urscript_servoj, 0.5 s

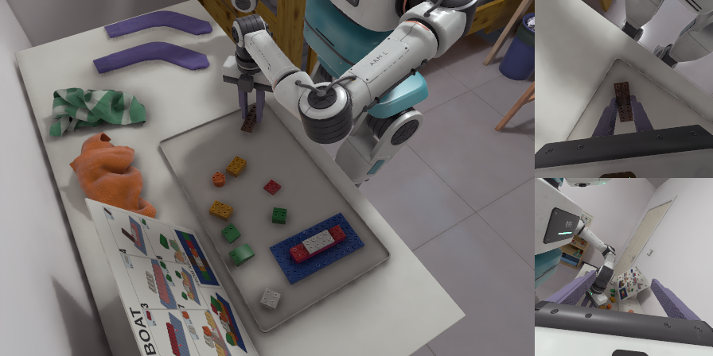R joints 21 26 34 125 -63 98 -47, 347 -195 396, 21 97 -7, 91 -17 38, 128. L joints 76 14 -94 107 -106 87 -42, 342 -6 45, 0 0 -100, -69 73 0, 31. Torso joints 336. Base. Camera 668 667 814, -28 -50 -82, -88 48 0
servoj([0.3631, 0.4463, 0.5857, 2.1805, -1.0921, 1.7104, -0.8143]) # right
rq_move(0) # right
servoj([1.3201, 0.2373, -1.6398, 1.8739, -1.8452, 1.5206, -0.7326]) # left
rq_move(194) # left
set_torso([0.336])
set_base([0.000, 0.000, 0.0000])

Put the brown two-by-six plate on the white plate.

servoj([1.3520, 0.6134, -1.5905, 2.0691, -1.7964, 1.5339, -0.6880]) # left
rq_move(255) # left
